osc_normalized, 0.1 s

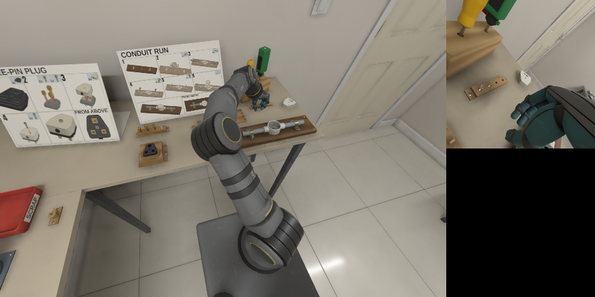R 553 -176 75, 3 -1 -100, 21 -98 1, 15, tips 12 25 104, 20 53 105, 6 53 105. Base. Head -16 53. Camera 12 139 577, 58 -16 -80, -27 -96 0

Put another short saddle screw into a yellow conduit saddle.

[0.096, -0.053, -0.009, -0.003, 0.012, 0.102, 0.63, 0.000, 0.000, 0.000, 0.000, 0.000, 0.000, 0.000, 0.000, 0.000, 0.000, 0.000, 0.000, 0.000, 0.000]
